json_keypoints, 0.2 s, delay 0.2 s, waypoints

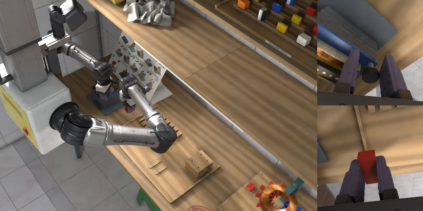R 416 -83 153, 0 0 -100, -6 -100 0, 20. L 401 103 109, 0 0 -100, -90 -45 0, 32. Base. Camera -344 -1048 1544, 47 47 -74, 73 -68 3
{"right": {"points": [415.9, -83.2, 272.8, 417.4, -62.9, 152.8, 415.0, -103.0, 152.7]}, "left": {"points": [401.1, 102.9, 229.0, 377.7, 91.7, 109.0, 424.1, 114.8, 109.0]}, "base": [0.0, 0.0, 0.000]}

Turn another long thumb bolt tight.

{"right": {"points": [416.4, -81.1, 273.1, 416.7, -70.3, 153.1, 415.7, -91.3, 153.0]}, "left": {"points": [374.3, 128.6, 229.7, 351.2, 117.4, 109.6, 397.6, 140.5, 109.7]}, "base": [-0.6, 0.0, 0.000]}
